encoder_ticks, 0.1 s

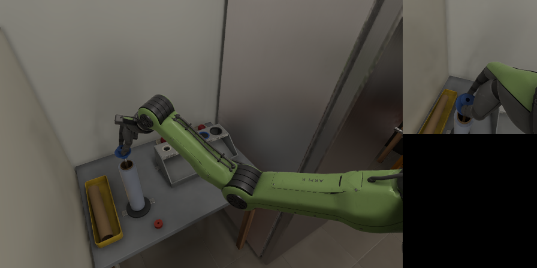R joints 53 9 74 -84 46, 741 -239 334, 28 31 -91, 74 -67 0, 12, tips 15 27 124, 15 65 125, 7 45 63, -10 42 56. Torso joints 735. Base. Camera 332 137 813, 28 -71 -64, -92 -38 2
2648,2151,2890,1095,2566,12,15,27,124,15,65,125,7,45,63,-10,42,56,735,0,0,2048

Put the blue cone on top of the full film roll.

2645,2151,2885,1103,2566,0,16,39,121,17,54,122,7,44,63,-10,41,57,735,0,0,2048
